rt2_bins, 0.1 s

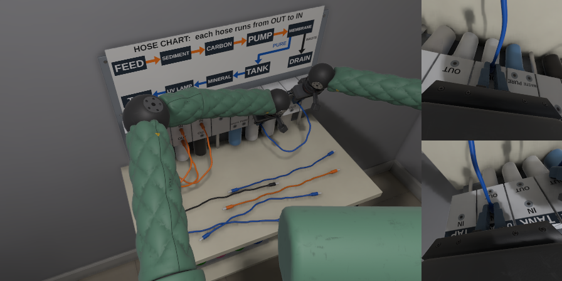R 866 -391 992, 50 4 -86, -7 100 0, 11. L 855 -231 930, 50 3 -87, -7 100 0, 11. Camera -41 217 1827, 68 -18 -71, -29 -96 -3

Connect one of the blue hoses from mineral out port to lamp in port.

0 128 128 128 128 128 127 202 128 128 128 128 128 128 202
